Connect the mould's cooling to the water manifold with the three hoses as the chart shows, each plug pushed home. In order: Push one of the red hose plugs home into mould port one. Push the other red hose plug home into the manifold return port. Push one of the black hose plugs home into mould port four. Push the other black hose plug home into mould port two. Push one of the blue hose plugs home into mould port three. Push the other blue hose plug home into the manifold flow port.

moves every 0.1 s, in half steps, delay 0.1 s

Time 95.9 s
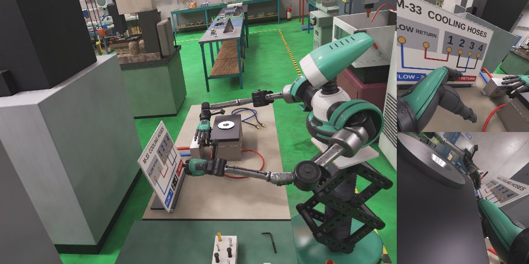C527 R486705617495593465487464407033t514522624i521571625m504567625r483645598l462624585e570669669 L477689546502555583599509492096t515512623i521394624m504394625r487393622l472396602e580675481

hold
R505478509e504486512
R509452517
R510424525504500499500
R512408527508500499500
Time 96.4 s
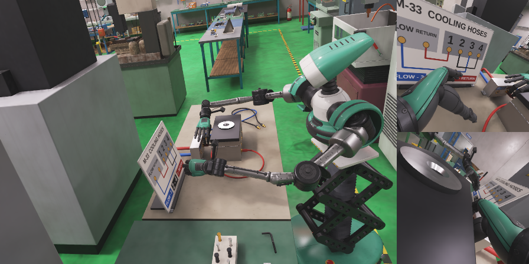C527 R487699620495594465487465407032t514522624i521571625m504567625r483645598l462624585e571665672 L477689546502555583599509491096t515512623i521394624m504394625r487393622l472396602e580675481

R515404534514508498500
R518412540520514495500
R518426542520518495500
R518440538518518495500e520462523
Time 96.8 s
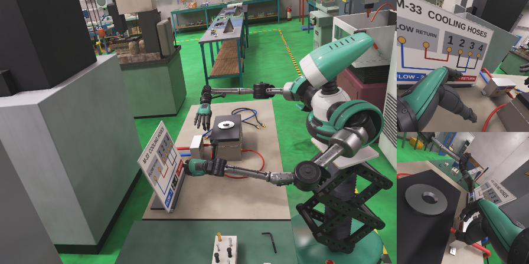C527 R490680628495597476480476405032t514522624i521571625m504567625r483645598l462624585e575657677 L477689546502555583599509491096t515512623i521394624m504394625r487393622l472396602e580675481

R514456530516514496500
R509468523512510496500
R506484513506506497500
hold
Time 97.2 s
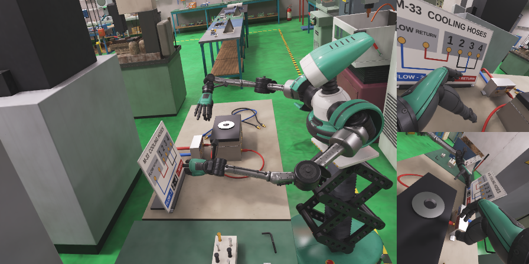C527 R493671634496599486471485406032t514522624i521571625m504567625r483645598l462624585e577652680 L477689546502555583599509491096t515512623i521394624m504394625r487393622l472396602e580675481

R500498500
hold
Rt500499500i501501500m501503500r500482515l504481515
Rt501498500i502501500m501505500r504430520l512438515
